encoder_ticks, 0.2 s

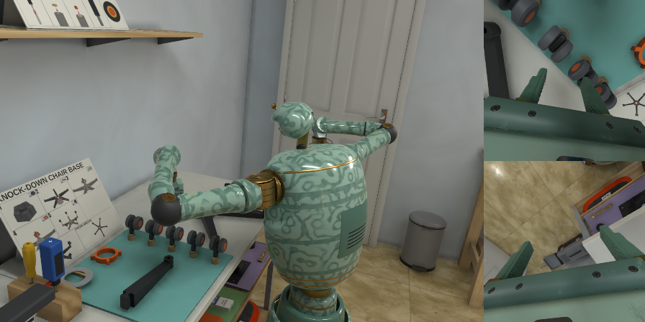R joints 61 113 -37 133 141 -105 60, 328 -428 161, 0 -1 -100, 0 100 -1, 110. L joints 96 81 -67 123 141 -127 54, 419 379 137, 0 0 -100, 54 84 -1, 56. Torso joints 189. Base. Camera -636 1159 791, 64 -70 -32, -72 -69 7
2737,3333,1630,3564,3657,858,2736,110,3137,2975,1283,3448,3656,603,2667,56,189,0,0,2048

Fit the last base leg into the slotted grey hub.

2737,3333,1631,3565,3656,857,2737,110,3109,3114,1296,3466,3649,640,2455,56,189,0,0,2048
